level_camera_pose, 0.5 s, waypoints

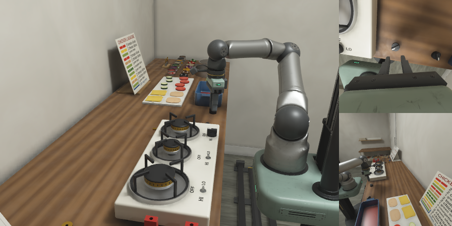R 180 418 1097, 0 100 -1, -7 1 100, 30. Base. Camera 518, 0 38 93, 100 -1 0
R545604524500600499493501600030 B500500500

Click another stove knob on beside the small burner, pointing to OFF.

R552614566500600500470500595030
